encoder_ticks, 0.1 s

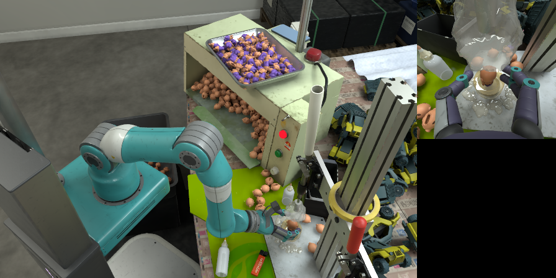R joints 77 61 115 -18 -73 113, 289 -450 816, 70 -58 -42, -64 -77 0, 44, tips 0 -29 123, 10 30 123, -10 29 123. Torso joints 540. Camera -274 -609 1710, 55 44 -71, 60 -80 -3
2928,2740,3360,1839,1218,3335,44,0,-29,123,10,30,123,-10,29,123,540

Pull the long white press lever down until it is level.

2933,2737,3371,1839,1209,3332,45,0,-30,123,10,30,123,-10,29,123,540
